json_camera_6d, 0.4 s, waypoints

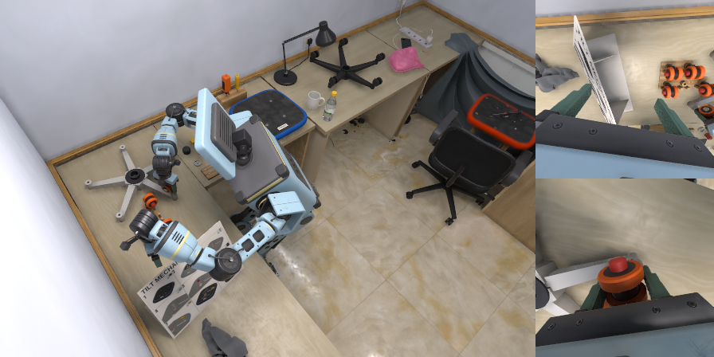R -501 51 1794, -6 59 80, 91 36 -20, 58. L -422 270 1326, -7 59 80, -38 -76 53, 110. Base. Camera 2333, 7 -60 -80
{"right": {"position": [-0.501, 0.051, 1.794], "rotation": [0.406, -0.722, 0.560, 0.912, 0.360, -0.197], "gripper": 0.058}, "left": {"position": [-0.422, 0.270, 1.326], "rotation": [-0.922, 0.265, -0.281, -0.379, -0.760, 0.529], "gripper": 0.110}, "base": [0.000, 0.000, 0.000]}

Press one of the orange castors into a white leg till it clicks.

{"right": {"position": [-0.503, 0.061, 1.806], "rotation": [0.406, -0.722, 0.561, 0.912, 0.360, -0.197], "gripper": 0.048}, "left": {"position": [-0.422, 0.270, 1.326], "rotation": [-0.922, 0.265, -0.281, -0.379, -0.760, 0.528], "gripper": 0.110}, "base": [0.000, 0.000, 0.000]}
